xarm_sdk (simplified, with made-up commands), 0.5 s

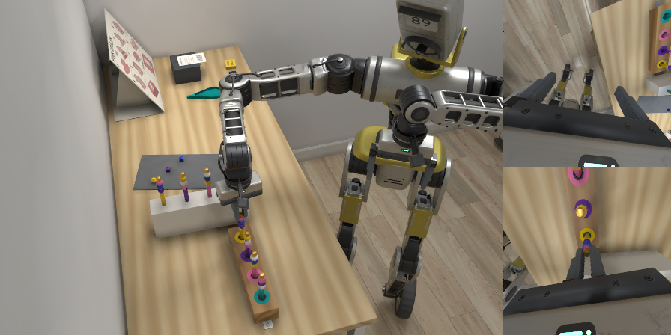R 446 -402 154, 0 1 -100, 60 -80 -1, 12. L 402 -33 340, 0 0 -100, 0 -100 0, 110. Base. Camera 1224 -125 1113, -69 -21 -69, -28 96 -2
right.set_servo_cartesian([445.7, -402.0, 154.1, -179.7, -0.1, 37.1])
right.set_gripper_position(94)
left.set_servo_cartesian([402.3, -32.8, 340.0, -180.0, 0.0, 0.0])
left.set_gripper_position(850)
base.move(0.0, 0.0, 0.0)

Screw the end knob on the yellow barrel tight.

right.set_servo_cartesian([445.6, -402.0, 154.1, -179.7, -0.1, 36.0])
right.set_gripper_position(210)
left.set_servo_cartesian([402.2, -32.7, 340.0, -180.0, 0.0, 0.0])
